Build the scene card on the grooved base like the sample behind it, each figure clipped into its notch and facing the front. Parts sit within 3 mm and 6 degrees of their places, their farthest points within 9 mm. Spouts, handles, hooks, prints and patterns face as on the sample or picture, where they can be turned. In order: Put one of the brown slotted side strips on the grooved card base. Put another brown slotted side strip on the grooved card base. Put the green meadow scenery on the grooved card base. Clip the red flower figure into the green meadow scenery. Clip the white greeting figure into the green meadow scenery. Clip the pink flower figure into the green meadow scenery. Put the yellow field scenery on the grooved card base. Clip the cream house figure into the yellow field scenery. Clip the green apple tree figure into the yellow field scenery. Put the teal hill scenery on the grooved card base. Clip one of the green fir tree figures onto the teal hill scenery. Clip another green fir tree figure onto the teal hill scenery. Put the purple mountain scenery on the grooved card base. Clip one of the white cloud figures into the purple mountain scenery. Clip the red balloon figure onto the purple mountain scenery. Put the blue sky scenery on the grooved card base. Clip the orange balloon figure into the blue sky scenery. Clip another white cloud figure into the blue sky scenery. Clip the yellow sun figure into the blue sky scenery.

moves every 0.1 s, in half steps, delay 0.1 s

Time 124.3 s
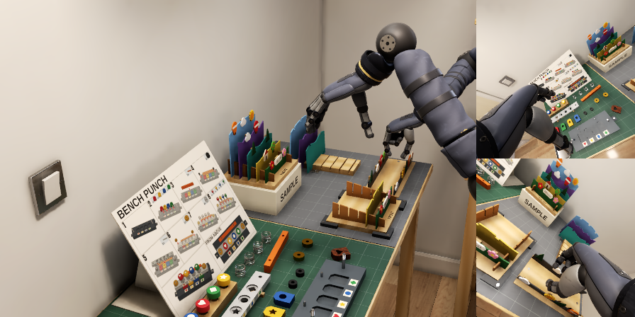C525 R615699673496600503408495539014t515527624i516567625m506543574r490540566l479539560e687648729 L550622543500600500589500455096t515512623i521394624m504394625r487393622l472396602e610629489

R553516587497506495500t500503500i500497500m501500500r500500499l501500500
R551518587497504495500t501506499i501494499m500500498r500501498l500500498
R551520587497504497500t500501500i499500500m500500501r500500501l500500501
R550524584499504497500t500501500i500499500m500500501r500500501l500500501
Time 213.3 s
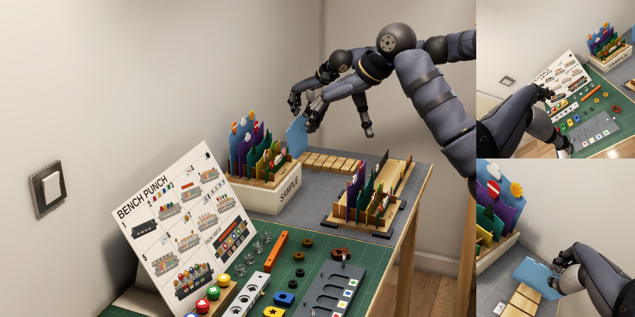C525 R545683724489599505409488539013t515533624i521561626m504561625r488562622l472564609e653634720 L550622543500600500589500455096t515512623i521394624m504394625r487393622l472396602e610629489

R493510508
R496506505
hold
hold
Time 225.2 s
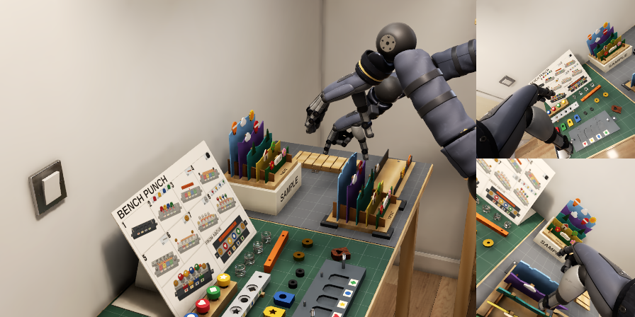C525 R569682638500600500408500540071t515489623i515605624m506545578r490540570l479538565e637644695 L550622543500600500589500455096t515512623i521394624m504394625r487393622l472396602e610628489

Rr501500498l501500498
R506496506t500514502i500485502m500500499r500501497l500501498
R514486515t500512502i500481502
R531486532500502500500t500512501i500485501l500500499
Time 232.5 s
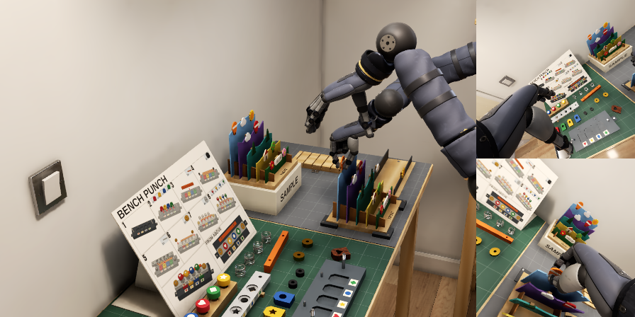C525 R565685628496600503411495546000t516538624i516557625m506545563r489543556l478542551e632644684 L550622543500600500589500455096t515512623i521394624m504394625r487393622l472396602e610628489

R506510502498504506500
R506510502
R501508503
R497508501
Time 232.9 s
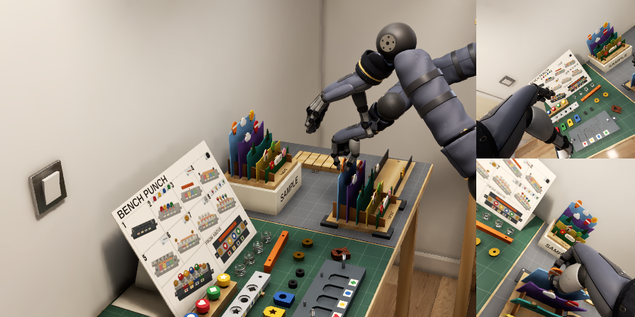C525 R566687628493600502412493547000t516538624i516557625m506545563r489543556l478542551e633646685 L550622543500600500589500455096t515512623i521394624m504394625r487393622l472396602e610628489

R497508501
R499512502
R502514501
R502512501
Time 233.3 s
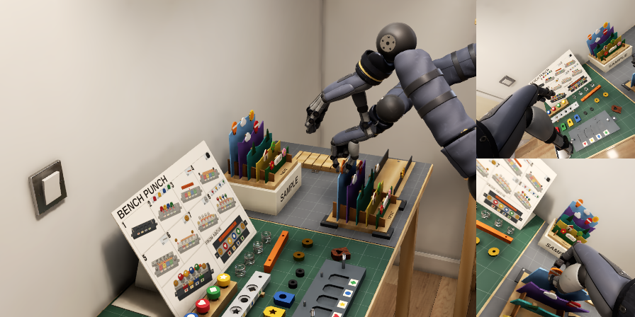C525 R566689628493600502412493547000t516538624i516557625m506545563r489543556l478542551e633646685 L550622543500600500589500455096t515512623i521394624m504394625r487393622l472396602e610628489

hold
hold
hold
R500508500t502512496i502487495
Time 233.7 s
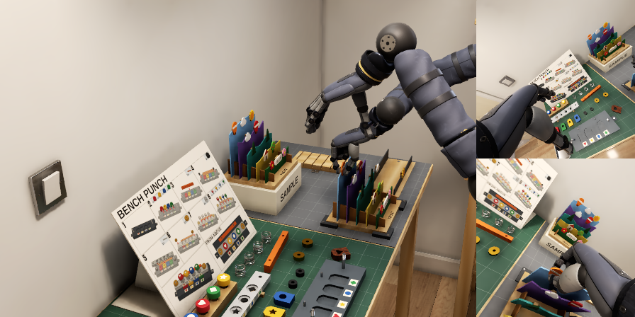C525 R566690628493600502412493547000t516538624i516557625m506545563r489543556l478542551e634647684 L550622543500600500589500455096t515512623i521394624m504394625r487393622l472396602e610629489

R500514500t502514495i502485494
R502516501
R500516500
R499514502
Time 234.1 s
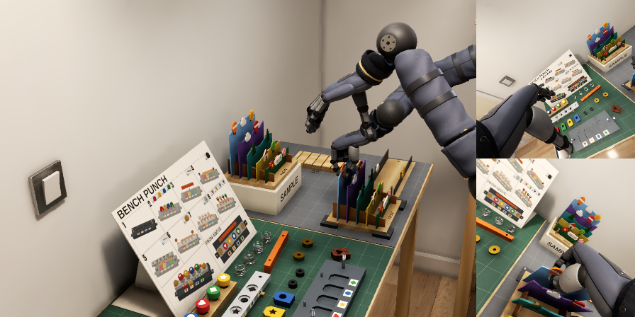C525 R566692628493600502412493547000t516538624i516557625m506545563r489543556l478542551e634648684 L550622543500600500589500455096t515512623i521394624m504394625r487393622l472396602e610628489

hold
hold
hold
R499508502t501507498i501492498
R499504502t500501500i500500501
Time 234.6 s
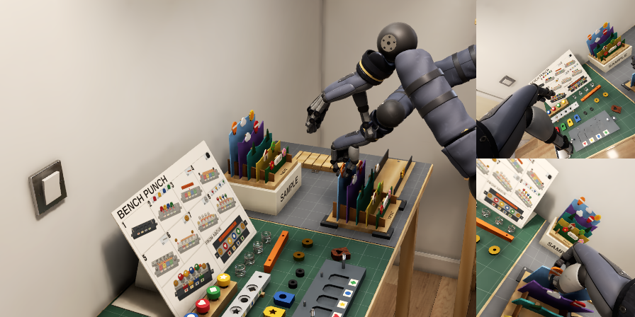C525 R566692628493600502412493547000t516538624i516557625m506545563r489543556l478542551e634648684 L550622543500600500589500455096t515512623i521394624m504394625r487393622l472396602e610629489

R499504502t500498500i500501500
Rt500497500i500502499
Rt500496500i499503499
Rt500495500i499505500m500500502r500499502l500499501
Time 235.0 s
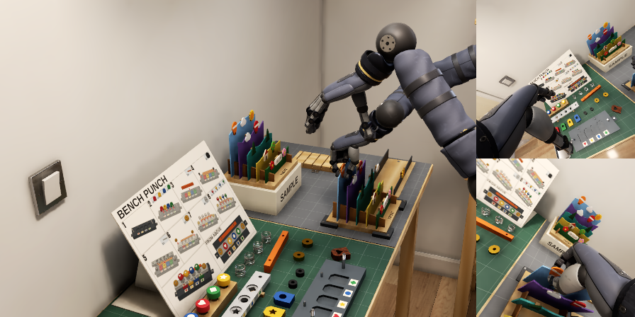C525 R566692628493600502412493547001t516536624i516559625m506545563r489543556l478542551e634648684 L550622543500600500589500455096t515512623i521394624m504394625r487393622l472396602e610629489

R502496501m500497504r500498506l501497503
R503482503t500497500m500500505r500499504l501498505
R509468511i500501500m500500504e496482518
R522462535501498498500m500502505r500499505
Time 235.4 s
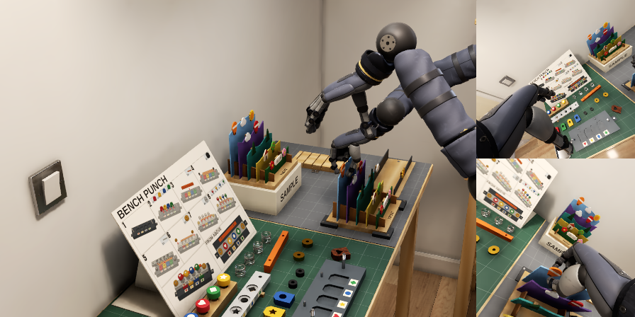C525 R566690629493600502412493547008t516531624i515564625m506544567r490541560l478539555e634648685 L550622543500600500589500455096t515512623i521394624m504394625r487393622l472396602e610628489

R537466559t500499501m500500506l500500502
R548478575499498497500r500499504
R554492584m500499503l500500502e551496581
R555506586499500496500r500500501e559496581
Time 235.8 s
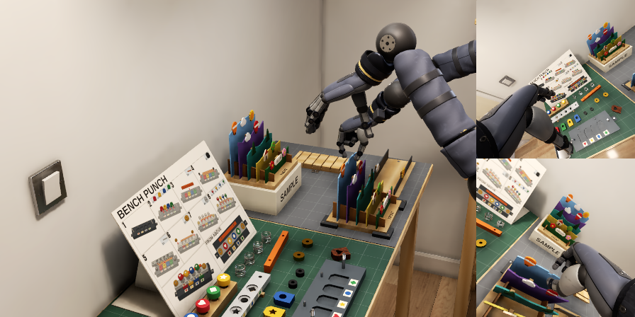C525 R575684642494600502411494546010t515529625i515564625m507544573r490540565l478539557e639645697 L550622543500600500589500455096t515512623i521394624m504394625r487393622l472396602e610628489

R554514584499498496500l501500502e567498576
R555522582499498496500e575500572
R554526584e579498567
R553530581499498497500e583494562
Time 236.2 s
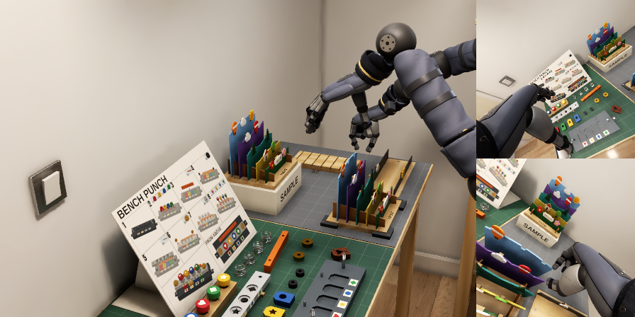C525 R587687661497600501411497545009t515529625i515564625m507543574r490540566l479539559e654645715 L550622543500600500589500455096t515512623i521394624m504394625r487393622l472396602e610628489

R551534581499498496500e585492554
R550540578499498496500e586490546
R548546575e584490539
R545552568e576492530
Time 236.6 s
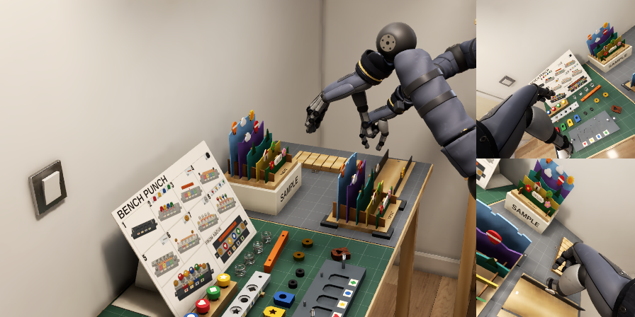C525 R598695679499600500410499544009t515529625i515564625m507543574r490540566l479539559e673643727 L550622543500600500589500455096t515512623i521394624m504394625r487393622l472396602e610628489

R536554555
R522544535
R511534516
R503520505
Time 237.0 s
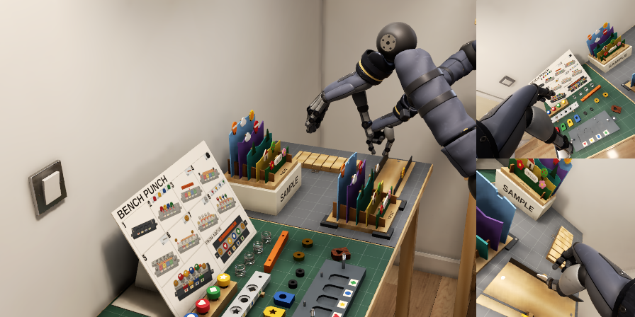C525 R605706689499600500410499544009t515529625i515564625m507543574r490540566l479539559e686643732 L550622543500600500589500455096t515512623i521394624m504394625r487393622l472396602e610628489

R499508502
R499502502
hold
hold
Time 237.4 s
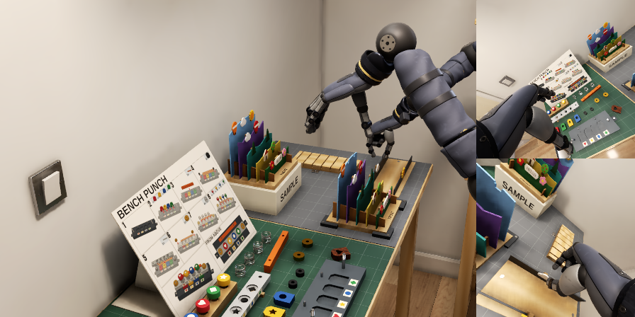C525 R605708689499600500410499544009t515529625i515564625m507543574r490540566l479539559e687643731 L550622543500600500589500455096t515512623i521394624m504394625r487393622l472396602e610628489

hold
hold
R498514499
R496528501
R496538501
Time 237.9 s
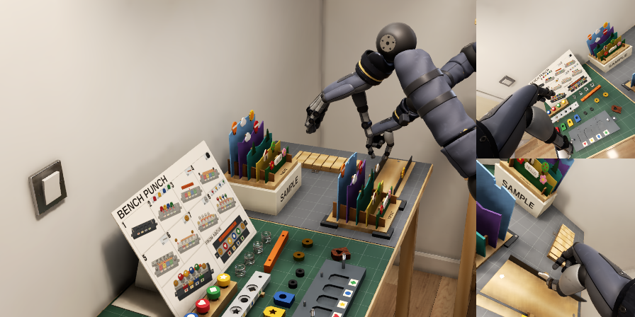C525 R605709689499600500410499544009t515529625i515564625m507543574r490540566l479539559e687644731 L550622543500600500589500455096t515512623i521394624m504394625r487393622l472396602e610628489

R497540501t499505500i500496500
R499536502t500506500i501495500
R500528500501498498500t500506500i501495500
R500514500t500506500i500495500
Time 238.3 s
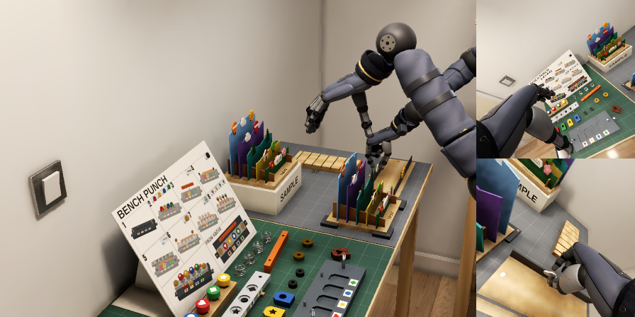C525 R604718690500600500410500544003t515534625i516560626m507543574r490540566l479539559e687648729 L550622543500600500589500455096t515512623i521394624m504394625r487393622l472396602e610628489

R500504500500500500500t500506500i500495500
Rt500502499i500499499
Rt501506498i501495498m500500499
R502498501t501510496i502491496m500500497r500500497l500500498
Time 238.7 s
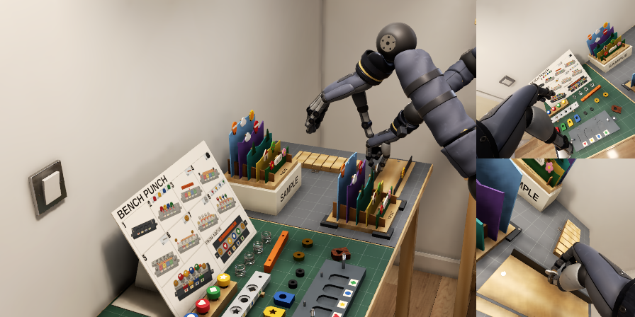C525 R604719690500600500410500544000t515537625i516558626m507543574r490540566l479539559e687648729 L550622543500600500589500455096t515512623i521394624m504394625r487393622l472396602e610628489

R500482500t501512496i502488496l501500497
R496464494m500500497r500500497e493482508
R484446478m500500497r500500497l501501497e475484504
R474432459501502503500m500500497r500500497e460492495
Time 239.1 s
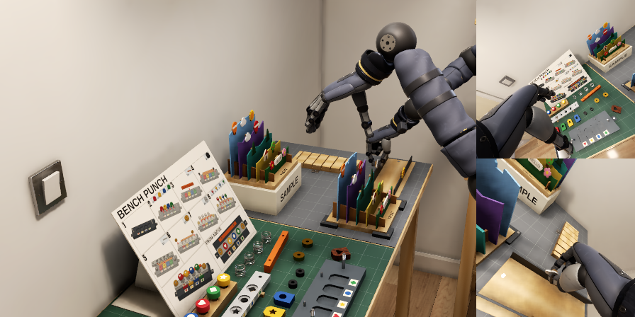C525 R603714689500600501410500544000t515538624i516557625m507544570r490540563l479539556e686646729 L550622543500600500589500455096t515512623i521394624m504394625r487393622l472396602e610628489

R464428444m500500497r500500497l500500498e442498485
R457428435m500500497r500501497l500500498e428500476
R452432429501500503500e419500466
R453436427503502503500m500500497r500501498l500501498e415500459
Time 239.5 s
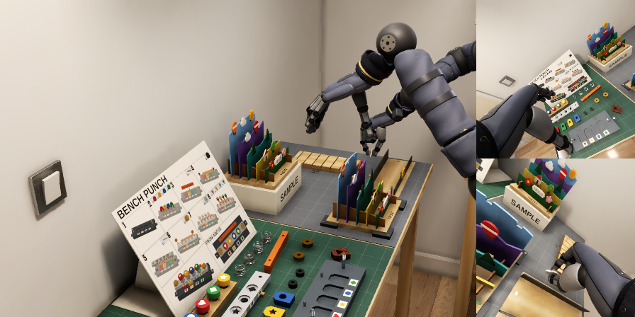C525 R596700678499600501410498544000t515538624i516557625m507544567r490540559l479540554e674646726 L550622543500600500589500455096t515512623i521394624m504394625r487393622l472396602e610628489

R452442425e413498452
R450444422501502503500e415494446
R447448421m500501498r500501499l500501499e417492438
R447456419501500503500e422490431
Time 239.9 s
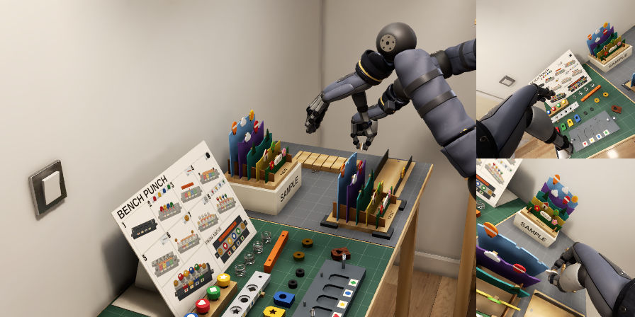C525 R584685659496600503411496546000t515538624i516557625m507544564r490541557l478541552e655645716 L550622543500600500589500455096t515512623i521394624m504394625r487393622l472396602e610628489

R448472421501500503500e429492428
R453490427r500501499e443496432
R468510451
R484522478
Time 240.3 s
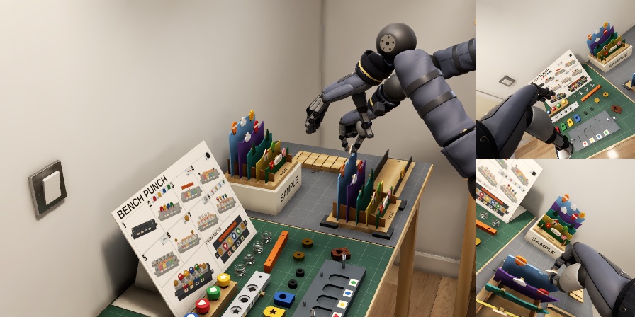C525 R574680644496600503411495546000t515538624i516557625m507545563r490542557l478542551e640643700 L550622543500600500589500455096t515512623i521394624m504394625r487393622l472396602e610629489

R496518494499500502500
R500508500
hold
hold
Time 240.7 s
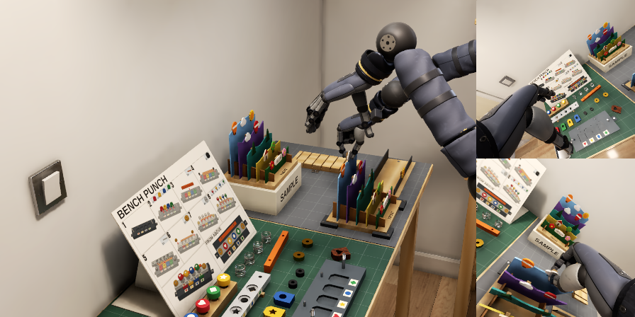C525 R572684641495600503411494546000t515538624i516557625m507545563r490542556l478542551e638645697 L550622543500600500589500455096t515512623i521394624m504394625r487393622l472396602e610628489

hold
hold
hold
hold
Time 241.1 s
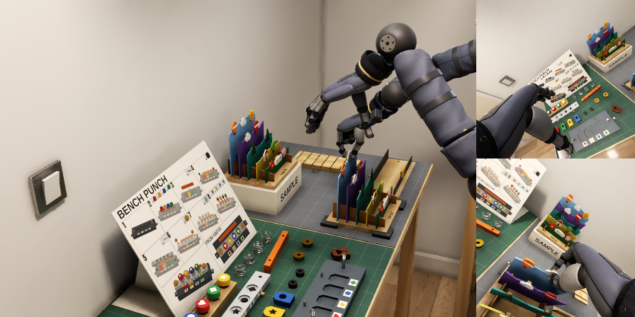C525 R572684641495600503411494546000t515538624i516557625m507545563r490542556l478542551e639645697 L550622543500600500589500455096t515512623i521394624m504394625r487393622l472396602e610628489

hold
R502504501498500499500
R503508503497498497500
R503508503
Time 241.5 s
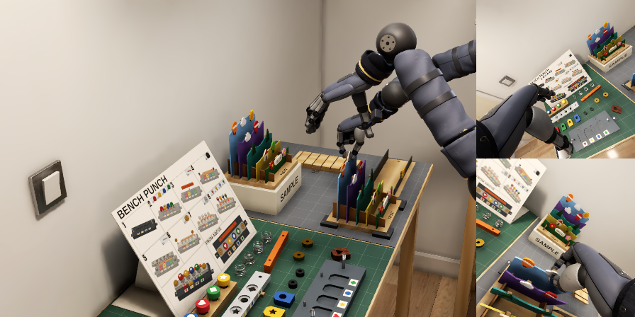C525 R572684641495600502411495546000t515538624i516557625m507545563r490542556l478542551e639645697 L550622543500600500589500455096t515512623i521394624m504394625r487393622l472396602e610628489

R501506503
R499508502
R497510501
R500512500
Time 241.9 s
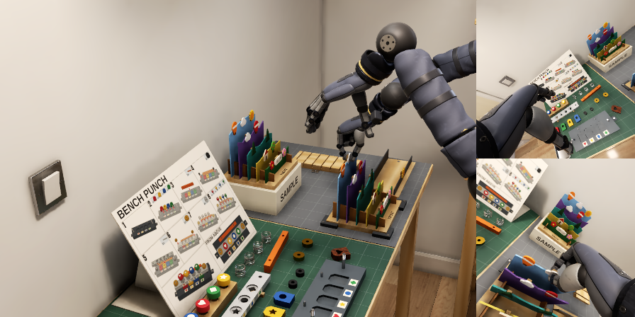C525 R572686641496600502411496545000t515538624i516557625m507545563r490542556l478542551e640646698 L550622543500600500589500455096t515512623i521394624m504394625r487393622l472396602e610629489

R502512501
R502508501
hold
R500502500
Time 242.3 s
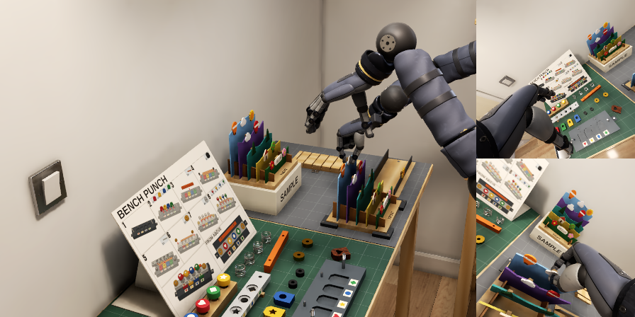C525 R572688641496600502411496545000t515538624i516557625m507545563r490542556l478542551e640647698 L550622543500600500589500455096t515512623i521394624m504394625r487393622l472396602e610628489

hold
R500502500t502513495i502487495r499501500
R500508500t502515495i502486495
R500514500t502515494i502485494
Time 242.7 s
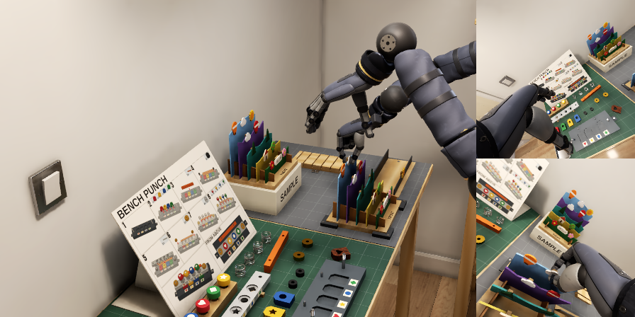C525 R572688641496600502411496545000t515538624i516557625m507545563r490543556l478542551e640647698 L550622543500600500589500455096t515512623i521394624m504394625r487393622l472396602e610628489

R500518500
R500518500
R502512501
hold
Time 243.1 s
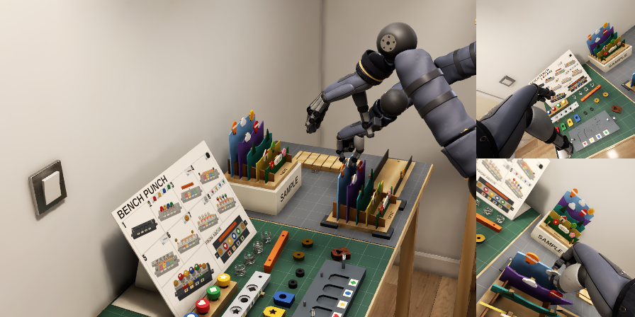C525 R572690641496600502411495545000t515538624i516557625m507545563r490543556l478542551e641648697 L550622543500600500589500455096t515512623i521394624m504394625r487393622l472396602e610628489

hold
R499506502t502511496i502489496
R499504502t501504499i501496499
Rt500499500i500501500
Rt500498500i500502500
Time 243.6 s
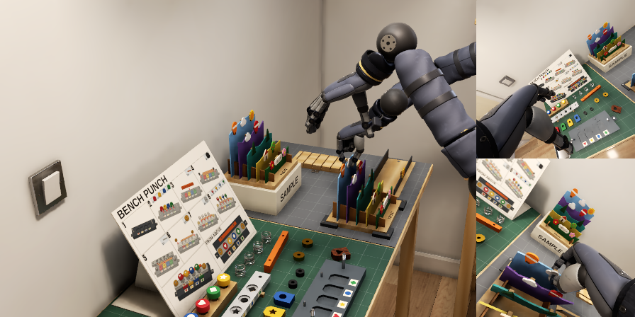C525 R572690641496600502411496545000t515538624i516558625m507545563r490543556l478542551e641648697 L550622543500600500589500455096t515512623i521394624m504394625r487393622l472396602e610629489

Rt500497500i499503500
R500500500t500496500i499504500
R502494501t500494500i499504500m500499505r500498503l501498502
R505480504m500499504r500499503l501497503
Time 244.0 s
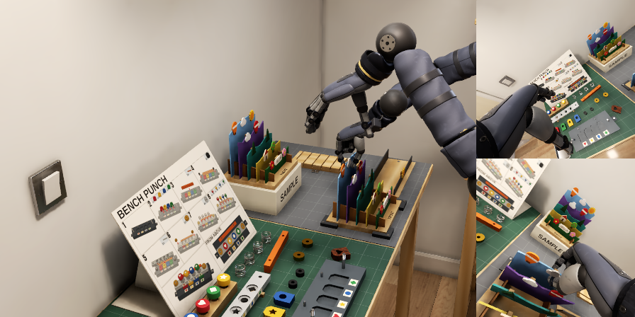C525 R572691641496600502411496545005t515534624i515562625m507545563r490543556l478542551e641648697 L550622543500600500589500455096t515512623i521394624m504394625r487393622l472396602e610628489

R513468511m499499508r500498506l500498505
R537468529r500499505e517484537
R560476548m500501504r500500504l501500502e537488559
R574496561499500497500m500500502r500500502l501500502e559500569
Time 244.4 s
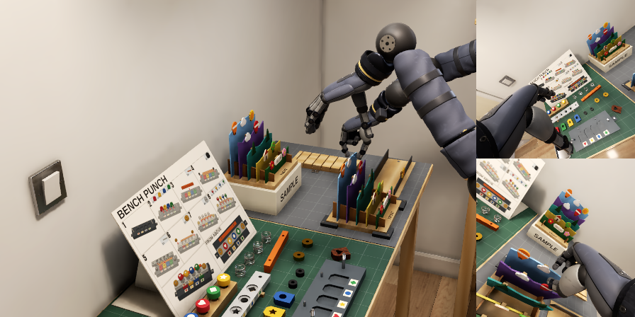C525 R578685646496600502411495545009t515530624i515564625m506543571r490540563l478539556e642646702 L550622543500600500589500455096t515512623i521394624m504394625r487393622l472396602e610628489

R581516565m500500502r500500502e574506569
R582528564499498497500m500500502r500500502l500500502
R581536561
R577542560499500496500l500500501
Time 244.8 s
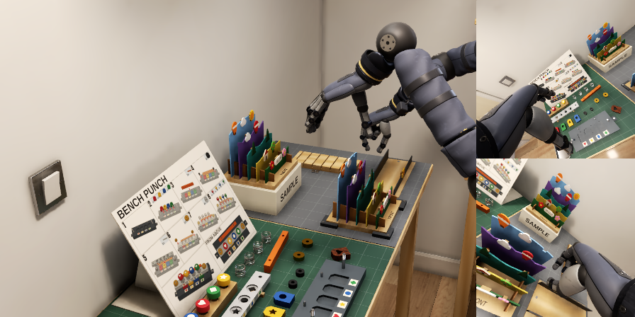C525 R595688660497600501410497544009t515530624i515564625m506543573r490541565l478539559e658647716 L550622543500600500589500455096t515512623i521394624m504394625r487393622l472396602e610628489

R574544561499500496500e591494550
R574548561e595488545
R573552558499498497500e597486537
R569554553e592486529
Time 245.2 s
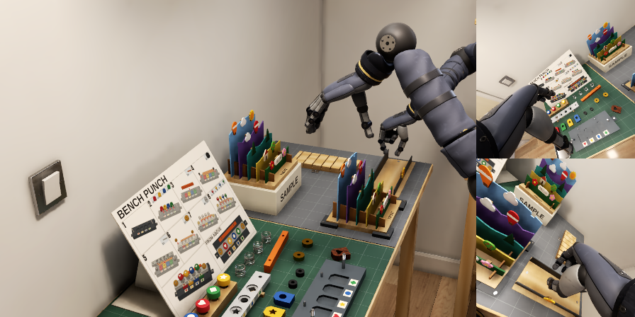C525 R610697672499600501410499544009t515530624i515564625m506543574r490541566l478539559e679646728 L550622543500600500589500455096t515512623i521394624m504394625r487393622l472396602e610629489

R561552546e580486521
R542544533
R521532518
R508518509
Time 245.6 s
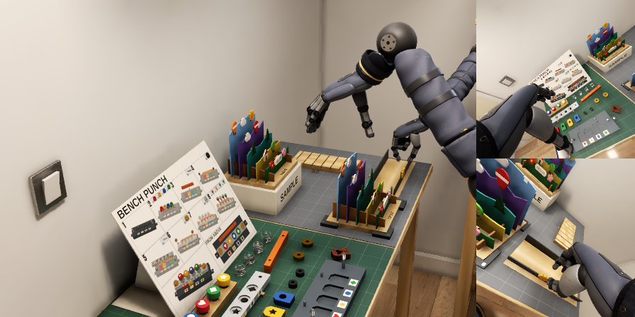C525 R623708682500600500410500544009t515530624i515564625m506543574r490541566l478539559e696643733 L550622543500600500589500455096t515512623i521394624m504394625r487393622l472396602e610628489

R503508503
hold
hold
hold
hold
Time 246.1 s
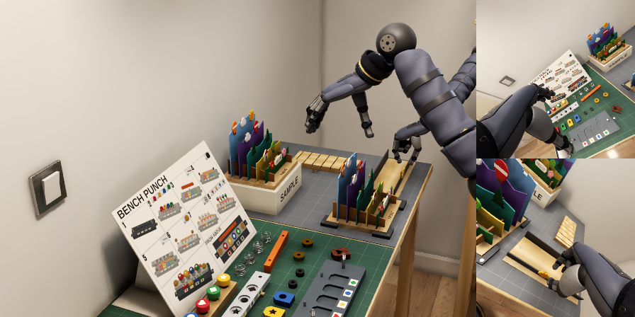C525 R624711683500600500410500544009t515530624i515564625m506543574r490541566l478539559e698644733 L550622543500600500589500455096t515512623i521394624m504394625r487393622l472396602e610628489

hold
R496514501
R494528500500502500500
R494538500
R496540501t500503500i500496500
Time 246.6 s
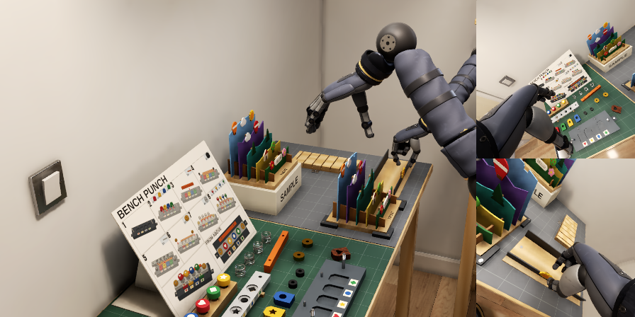C525 R623714683500600500410500544009t515530624i515564625m506543574r490541566l478539559e697645732 L550622543500600500589500455096t515512623i521394624m504394625r487393622l472396602e610628489

R497536501t500504500
R500528500i500495500
R500514500t500503500i501495500
Rt500503500i501495500
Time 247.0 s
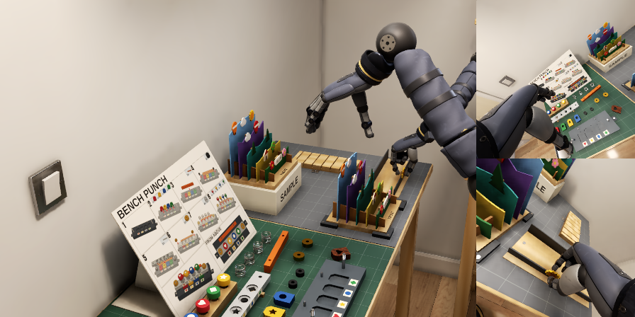C525 R623722683500600500410500544004t515533624i515560625m506543574r490541566l478539559e697649730 L550622543500600500589500455096t515512623i521394624m504394625r487393622l472396602e610628489

Rt500503500i501495500
Rt500503501i500499500
R502498501t500502499i500496498
R500486500t501507498i501491497m500500498r500500498l501501498
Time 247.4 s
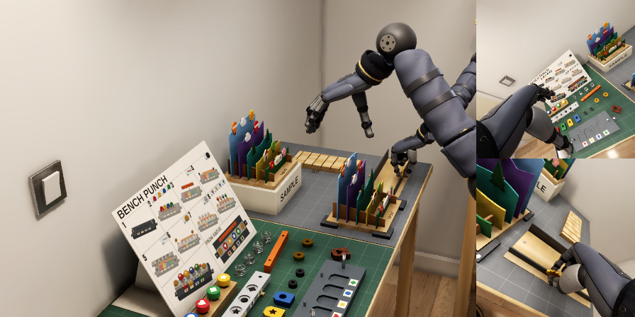C525 R623722683500600500410500544000t515535625i516557626m506543574r490541566l478539559e697649730 L550622543500600500589500455096t515512623i521394624m504394625r487393622l472396602e610628489

R497472497t501510496i502487495m500500497r500500497e492486506
R483456488m500500497r500500497l501501497
R465444480501502503500t501511496m500500497r500500497
R450438468i502489496m500500497r500500497l501500498
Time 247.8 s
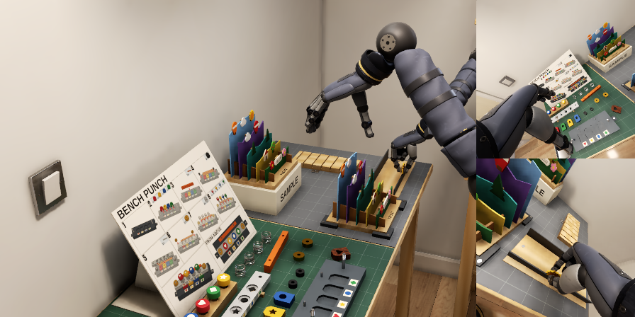C525 R621716682500600500410500545000t515536624i516555625m506544571r490541563l479540557e695647731 L550622543500600500589500455096t515512623i521394624m504394625r487393622l472396602e610628489

R439438461502500501500m500500497r500500497l500500498
R434438459501500503500e418502479
R434442459503502503500m500500497r500501497l500500498e417500476
R434444459e417498470
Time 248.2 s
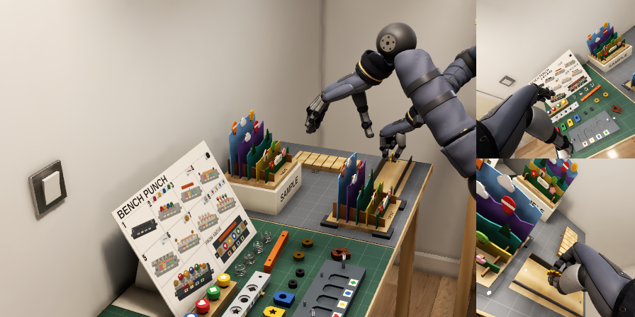C525 R610704675498600501411498545000t515536624i516555625m507544568r490541560l479540554e680648727 L550622543500600500589500455096t515512623i521394624m504394625r487393622l472396602e610629489

R432446456501500503500m500500497r500501497l500501498e419496464
R431448455e422494461
R431452455501502503500m500501498r500501498l500501499e424490457
R432460456
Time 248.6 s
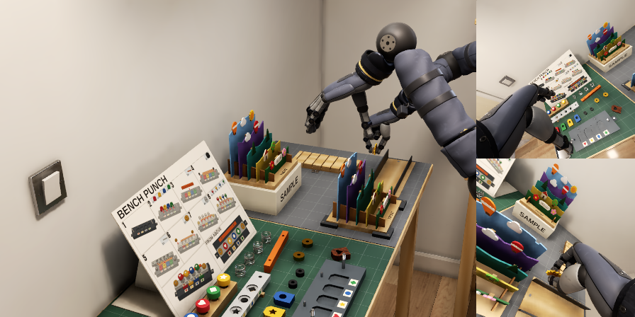C525 R595692665496600502411496546000t515536624i516555625m507544565r490542557l478541552e662647719 L550622543500600500589500455096t515512623i521394624m504394625r487393622l472396602e610628489

R438470460501500503500
R456486473
R475500485
R487506494
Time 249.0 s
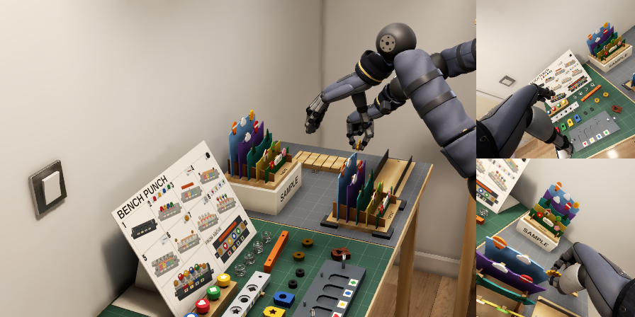C525 R580684656495600503412494546000t515536624i516555625m507545563r490543556l478541551e650645710 L550622543500600500589500455096t515512623i521394624m504394625r487393622l472396602e610628489

R495504496
hold
hold
hold
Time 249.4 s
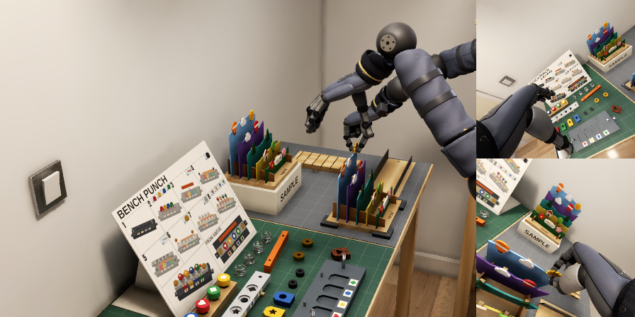C525 R579685655495600503412494546000t515536624i516555625m507545563r490543556l478541551e648646709 L550622543500600500589500455096t515512623i521394624m504394625r487393622l472396602e610628489

hold
hold
hold
R499504504499502497500
R499508504497506495500
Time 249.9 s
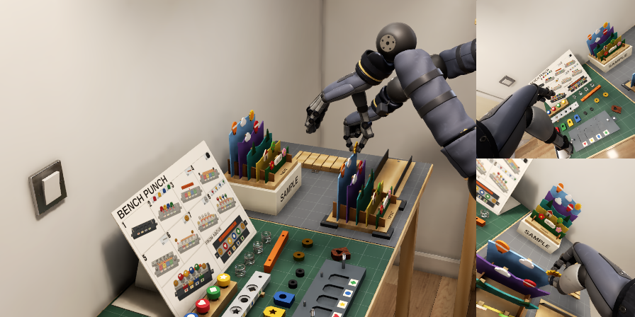C525 R579685655495600503412494546000t515536624i516555625m507545563r490543556l478541551e648646709 L550622543500600500589500455096t515512623i521394624m504394625r487393622l472396602e610629489

R499508502497504497500
R499506502
R499508502
R499508502
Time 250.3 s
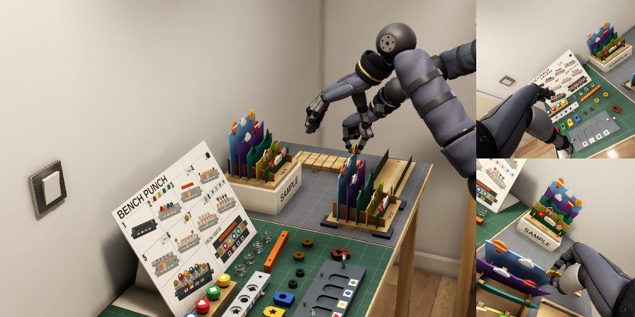C525 R578687655497600502413497548000t515536624i516555625m507545563r490543556l478541551e649646708 L550622543500600500589500455096t515512623i521394624m504394625r487393622l472396602e610629489

R500512500
R500514500
hold
hold
